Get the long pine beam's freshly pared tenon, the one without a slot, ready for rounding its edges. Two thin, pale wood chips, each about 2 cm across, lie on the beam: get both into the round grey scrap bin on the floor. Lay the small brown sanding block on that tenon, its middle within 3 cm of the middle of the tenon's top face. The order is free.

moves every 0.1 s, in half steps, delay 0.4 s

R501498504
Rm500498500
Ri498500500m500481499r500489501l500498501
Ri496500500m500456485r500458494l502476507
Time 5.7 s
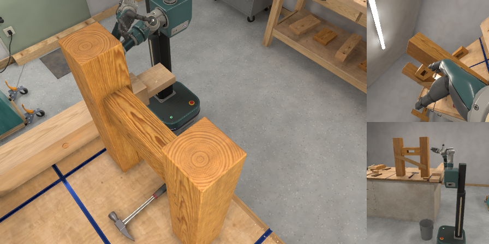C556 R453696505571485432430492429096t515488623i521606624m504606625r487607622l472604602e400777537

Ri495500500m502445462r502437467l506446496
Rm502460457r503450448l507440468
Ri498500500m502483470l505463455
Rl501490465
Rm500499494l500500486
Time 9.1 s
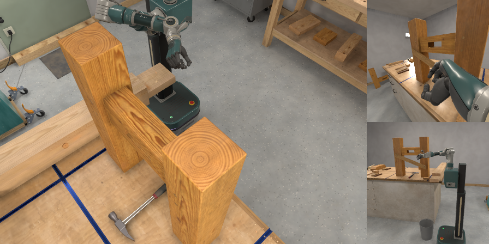C556 R505731478555559441459457419009t518530606i518564608m506543574r490540566l478539560e411714554

hold
R501496504
R501488504e501486502
R501478504e501476502
R501468504e500468500
R501462504e498466497
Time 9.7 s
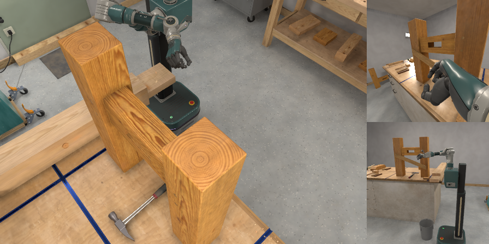C556 R505731478555559441459457419009t518530606i518564608m506544574r490540566l478539560e411714554

R500450503e499458498
R500444503e497456500
R501442504e498456501
R501448504e499458498
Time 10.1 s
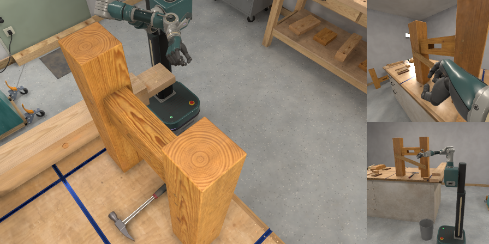C556 R505725478555559441459457420009t518530606i518564608m506544574r490540566l478539560e411707555

R501450504e499456498
R500454503e499456498
R500452503e499456498
R500452503e499458498
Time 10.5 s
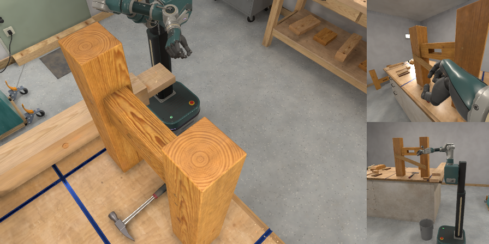C556 R505715478555559441459457420009t518530606i518564608m506544574r490540566l478539560e411698555

R501454504e498460497
R501458504e498460497
R501454504e498458497
R501452504e499456498
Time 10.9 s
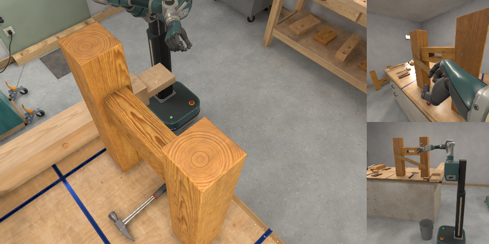C556 R505705478555559441459457420009t518530606i518564608m506544574r490540566l478539560e412688555

R501452504e499458498
R501456504e498460497
R500454503e498458497
R500452503e498456497
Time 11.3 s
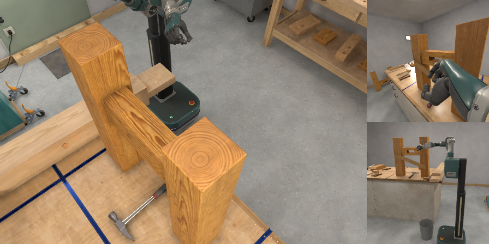C556 R505696478555559441459457419009t518530606i518564608m506544574r490540566l478539560e412679555

R501448504e497454500
R501450504e497456500
R501454504e499458498
R501454504e498460497
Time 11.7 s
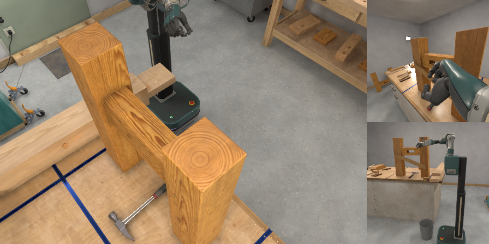C556 R505687478555559441459457419009t518530606i518564608m506544574r490540566l478539560e411670555

R501454504e498458497
R499452506e496456498
R499452506e496456498
R501452504e498456497
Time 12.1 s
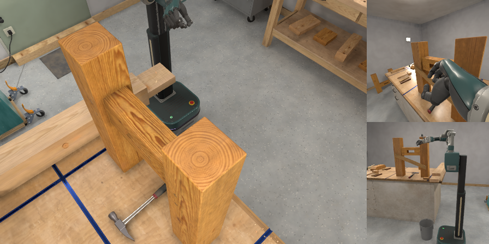C556 R505678478555559441459457419009t518530606i518564608m506544574r490540566l478539560e412661555

R501458504e498458497
R501466504e496462495
R501474504e496474495
R500484503e498486497
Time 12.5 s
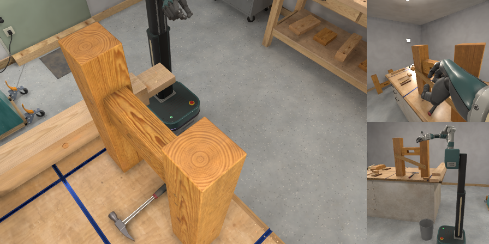C556 R505668478555559441459457419009t518530606i518564608m506544574r490540566l478539560e411651555

Re497498500
R501496504
hold
hold
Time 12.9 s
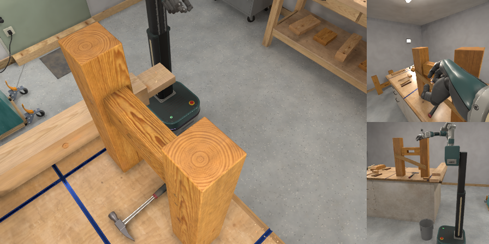C556 R505663478555559441459457419009t518530606i518564608m506544574r490540566l478539560e411645554

hold
R506522511496496505500
R511552517492490509500
R517586522490484513500
R521604524487480515500
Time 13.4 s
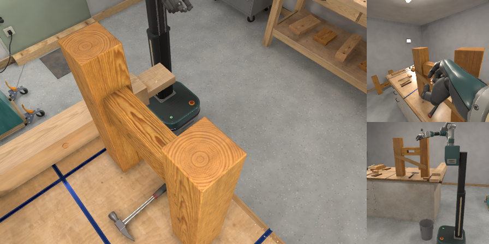C556 R505663478555559441459457419009t518530606i518564608m506544574r490540566l478539560e412645555

R525614526485478519500
R525616529485478519500e506544458
R524616532483478518500e508544458
R520618533483478518500e510548457
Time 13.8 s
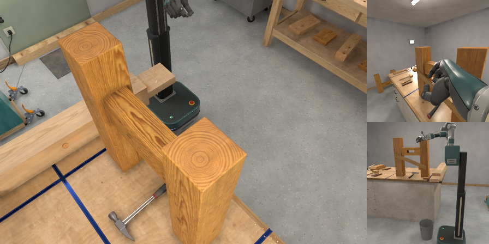C556 R508675481555559442468450419009t518530606i518564608m506544574r490540566l478539560e410650550

R511618534485476519500e505556461
R501616534483476521500e499558466
R489614538483476521500e488562471
R480610540486476521500e478560481
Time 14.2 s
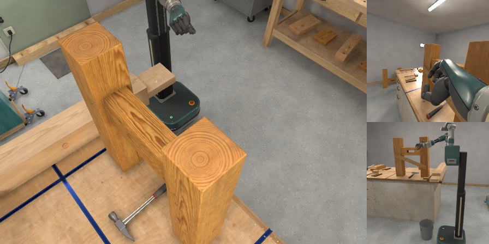C556 R513699486556560443488438422009t518530606i518564608m506544574r490540566l478539560e413658542

R470604543497474525500e467544500
R463598543509476531500e461522515
R453590544514476532500e462498526
R444588542517478532500e473482528
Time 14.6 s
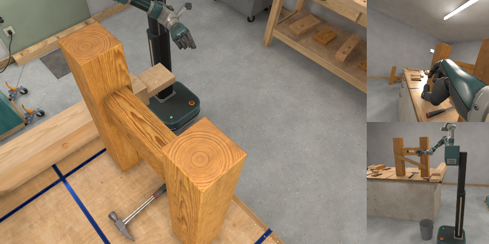C556 R512722492557562445509429430009t518530606i518564608m506544574r490540566l478539560e412669536

R434584545517478532500e480468530
R428578545517478532500e487462530
R422574547516478531500e491464527
R421574545516478531500e494470522
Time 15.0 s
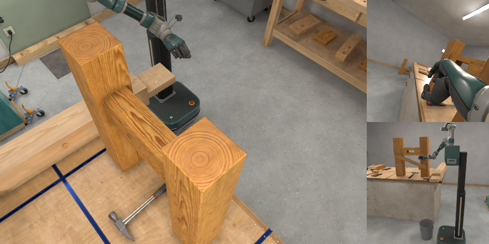C556 R503743501551575458534437430009t518530606i518564608m506544574r490540566l478539560e405671539

R421572545517478532500e498478517
R424572543517478532500e500486510
R430570541515478533500
R436568538515478533500
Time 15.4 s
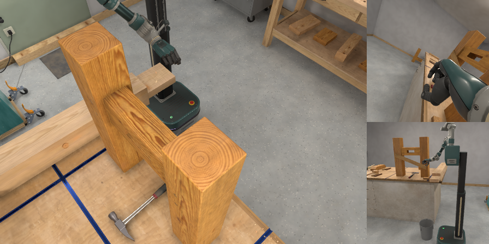C556 R488759510539588474557455431009t518530606i518564608m506544574r490540566l478539560e403664544

R444564535515478533500
R449564532515480529500e512512483
R455568530513484523500e507530477
R459574526509488518500e499546476
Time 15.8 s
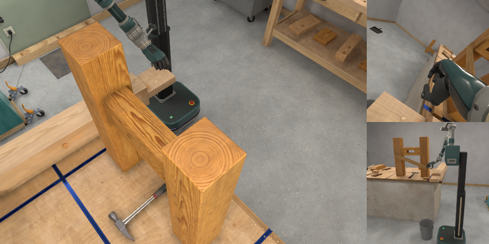C556 R472774518521597488575477438009t518530606i518564608m506544574r490540566l478539560e404663545

R475566517505492514500e496548475
R492550509504494509500e505540476
R501524504502496506500e505522486
Re500510497
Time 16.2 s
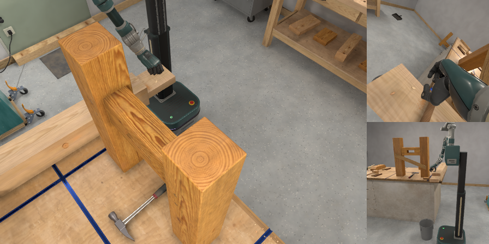C556 R461788524503600499585497447009t518530606i518564608m506544574r490540566l478539560e406667540

hold
hold
hold
R513512500
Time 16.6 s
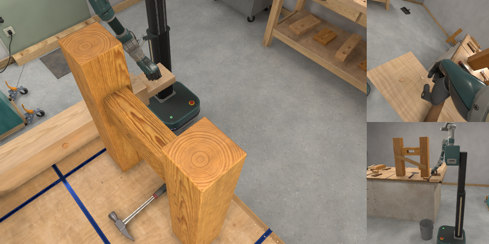C556 R459797525497600502587504450009t518530606i518564608m506544574r490540566l478539560e408672537

R523524497
R525528496
R518522497500500500500
R511518502
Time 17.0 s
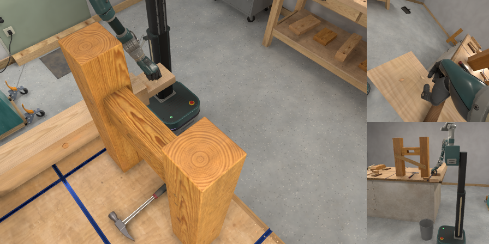C556 R459797525497600501587503450009t518530606i518564608m506544574r490540566l478539560e408673536

R504512505
R501506504e500512497
hold
hold
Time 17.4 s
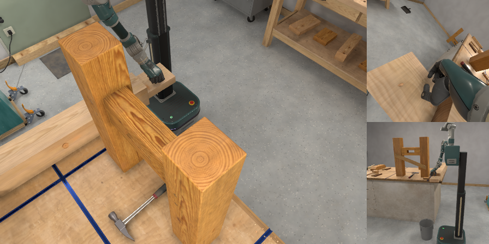C556 R463802524497600502587504450009t518530606i518564608m506544574r490540566l478539560e410679533

hold
R501498502
R500500503
R500504503
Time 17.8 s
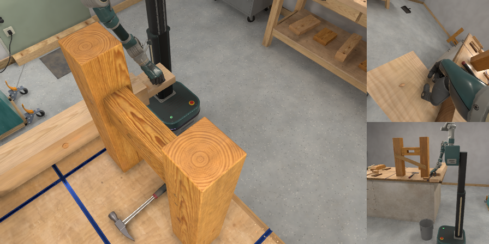C556 R463803524497600502587504450009t518530606i518564608m506544574r490540566l478539560e410679532

R501508504
R502510503
R502510503
R500510503
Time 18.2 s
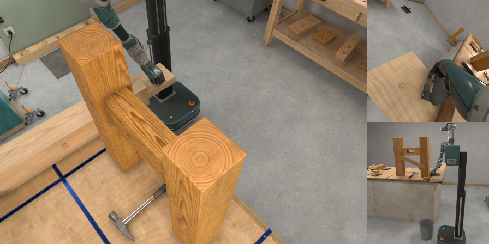C556 R463804524497600502587504450009t518530606i518564608m506544574r490540566l478539560e410680533

R501498504
hold
Ri499502501
R500500503i500501500
